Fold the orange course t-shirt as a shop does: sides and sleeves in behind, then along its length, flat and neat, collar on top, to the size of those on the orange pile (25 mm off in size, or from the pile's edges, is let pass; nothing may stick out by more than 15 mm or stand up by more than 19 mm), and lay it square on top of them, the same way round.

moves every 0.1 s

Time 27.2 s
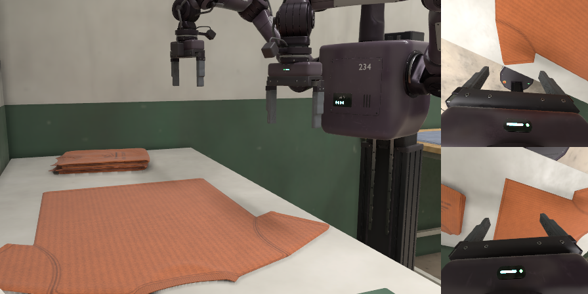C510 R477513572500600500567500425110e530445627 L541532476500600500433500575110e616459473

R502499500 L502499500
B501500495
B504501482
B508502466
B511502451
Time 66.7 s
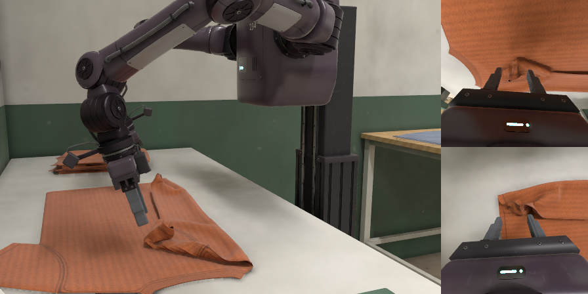C510 R445575566540591514534500406055e445472612 L464574448527596505481500598055e509469430

R502494499496500510500 L504494502498497509500
R505496500496500510463 L506497502498497509500
R511498501497500510500 L510499504498496508464
R516498500497500510500e506496514 L514499506498496508500
R519497499496500510500e507496515 L518500506498496508500
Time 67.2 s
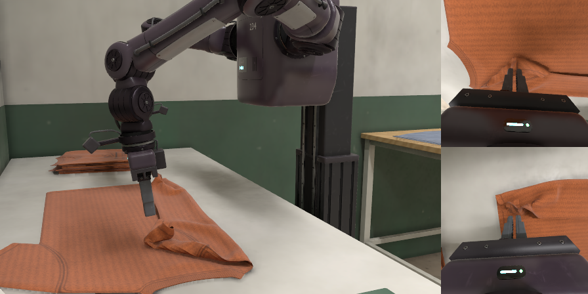C510 R449573566521597508534500406004e449469623 L468573450511599502474501597003e521468422

R522498499496500510500 L521500507498496508500
R523499500496500510500 L522500508498496508500
R521499500496500510500e505505511 L521499508498496508500
R519499500496500510500e504511511 L519499507498497508500e525509492
R516500499497500509500e503510507 L517500506498497507500e522511492
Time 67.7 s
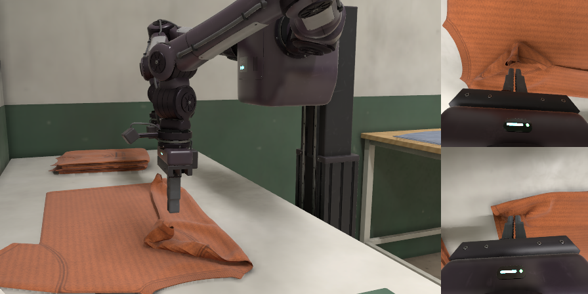C510 R460573565502600500534500406004e453471631 L479572454495600498467500595003e536471416

R514504500497500508500 L516504505498498505500
R512508499497500507500 L513507505498499505500e511509497
R511511500498500507500e498514499 L512512504498500504500e512515497
R510512500498500506500e499518499 L511515504499500503500e509514497
R510512500498500505500e499516499 L510516503499500503500e505509498
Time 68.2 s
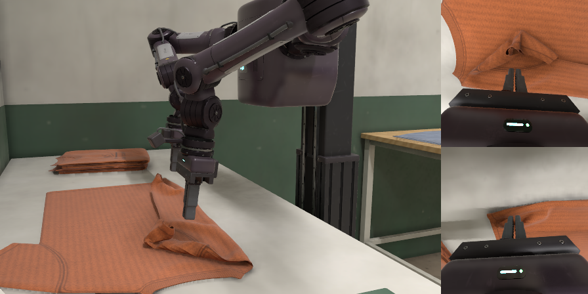C510 R467577565488599496534500406004e452478631 L486578456487599495465500594003e544477414

R507512500498500505500e501516499 L508515503499500503500
R503511500e502516502 L503513501
R498510501e503512505 L497512499
R495509501500500501500 L493510498
R493508501 L492508497
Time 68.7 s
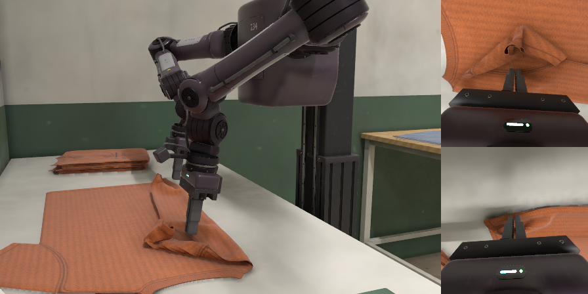C510 R467583565484598494534500406004e453485632 L486585456484599494465500594003e543480414

R493507500 L491504496e496507500
R492505501 L490500495e498507500
R489503501 L489500494
R487503501 L487500494
R486502501 L485500494
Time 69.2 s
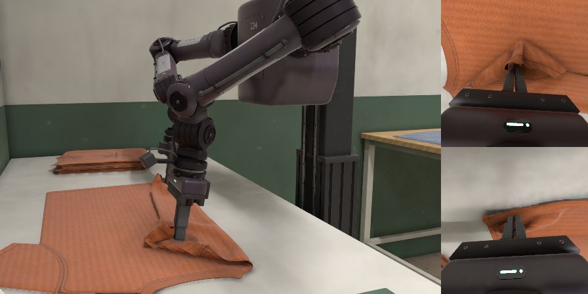C510 R461587565483598494534500406004e454485633 L480587453484599494465500594003e541482415

R485501501 L484499494
R485500502 L484499493
R486500502 L485500492
R487500501 L484500493
R488500501 L483499493
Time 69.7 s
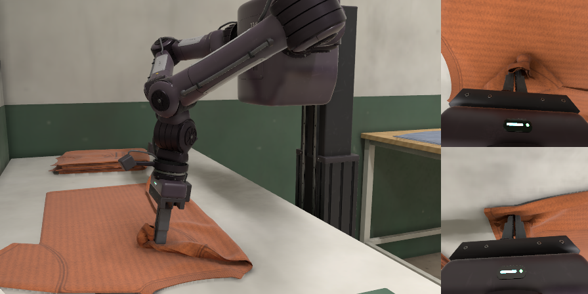C510 R453587565483598494534500406004e455484635 L471587449484599494465500594003e535482416

R488499501 L483499492e487497503
R489499501 L485499493
R490500501e498497499 L486498493
R492499501 L488499494
L493500497
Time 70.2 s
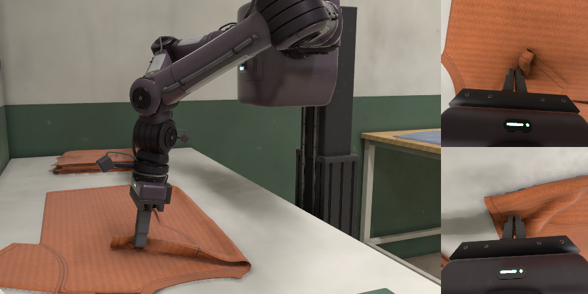C510 R447587565483598494534500406004e455483635 L462587445484599494465500594003e530482418

hold
R501500501
hold
hold
hold
hold
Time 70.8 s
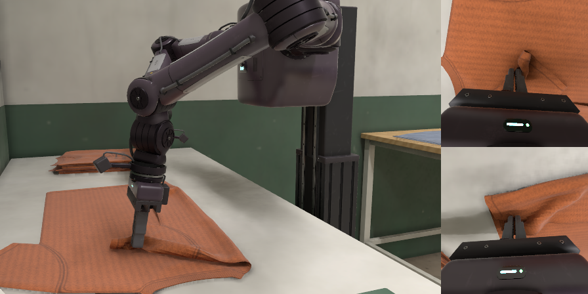C510 R446587565483598494534500406004e455483636 L461587445484599494465500594003e530482418

R501494500500500499500 L500494500
R501487500501500497500 L500488500501500498500
R501482500501500496500 L500483500501500496500
R500479500501500496536 L500480500501500496536
R499478500502500495500 L501478501502500495500
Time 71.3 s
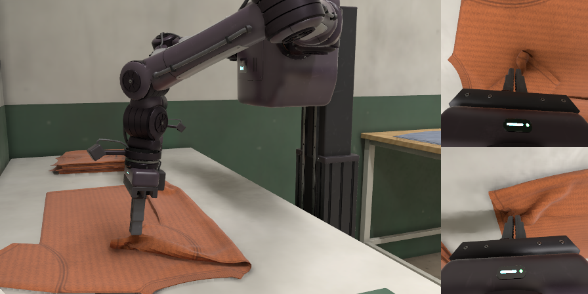C510 R446579565489599496534500406004e456481636 L461579444489599496465500594003e529479418

R498477499502500494500 L504477502502500494500
R495479497502500494500 L506478503502500494500
R492481496502500495500e494488490 L507481504502500495500
R492485496502500496500 L508485505502500496500e495491503
R494489496502500497500 L507488504501500497500e495492503
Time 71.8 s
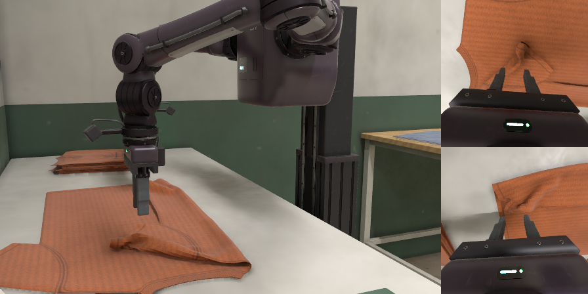C510 R442569564499600500534500406040e454475633 L464569446499600500465500594039e528474418

R497494498 L505493502500500498500e496497502
hold
L501499501
hold
hold
hold
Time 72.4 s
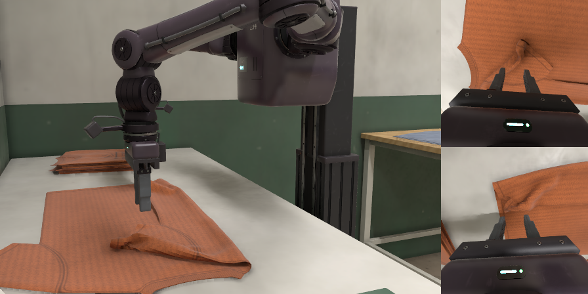C510 R442568563500600500534500406040e453474631 L465568447500600500465500594039e528474419

R501500501500498500486 L503500500500498500510
R501500501500496500500 L506500500500496500500
R501500501500496500500 L508501499500494500500
R500500501500495500500 L508502499500492500500
R500500500500494500500 L509504499500490500500
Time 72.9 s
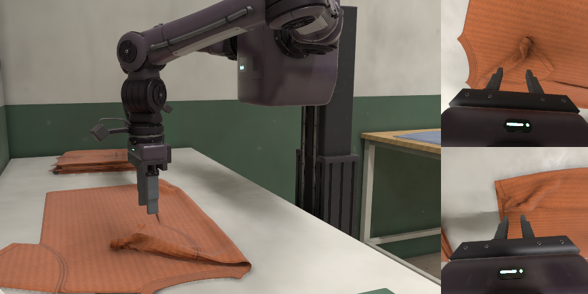C510 R442568563500600500541500409026e453474631 L468569446500600500455500589049e530474418

R501500500500493500500 L509507499500489500500
R501501501500492500500 L509510499500488500500
R500501501500491500500 L509511498500488500500
R500501501500491500500 L507512498500488500500
R500501501500491500500 L505514499500488500500
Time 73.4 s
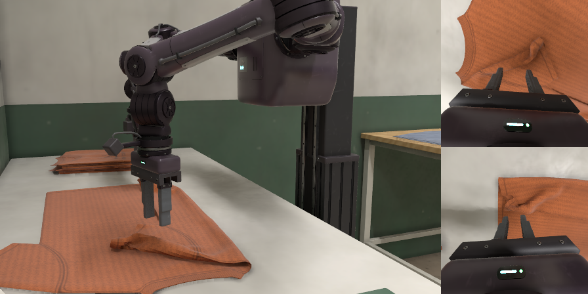C510 R441569563500600500556500417026e453474631 L471575445500600500436500577049e533478416

R500501502500490500500 L504515499500489501500
R500501502500489500500 L503515498500491501500
R501501501500489500500 L502516499500495500500
R501501501500489500500 L501518499
R500501501500488500500 L500517499e491503503
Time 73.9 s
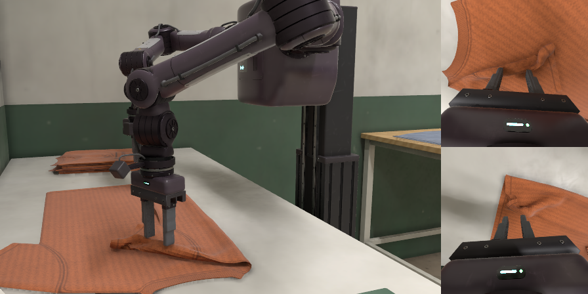C510 R441570564500600500572500431026e453474631 L472585444500600500428500569049e533482417

R500501502499488500500 L500513499e492503503
R500501502499488500500 L499506498
R501501501500488501500 L499502496
R501502501500487501500 L498500494
R500502501500487500500 L497499492
